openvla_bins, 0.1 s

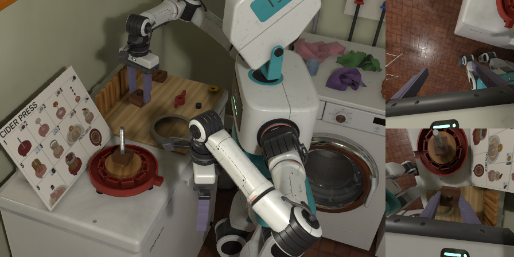R -176 -110 1750, -4 78 62, -80 -40 44, 51. L 18 198 1345, -5 79 62, -5 -62 78, 128. Base. Camera 1243, 5 -79 -62

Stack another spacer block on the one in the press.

123 135 112 129 117 120 82 128 128 128 128 128 128 255 128 128 128
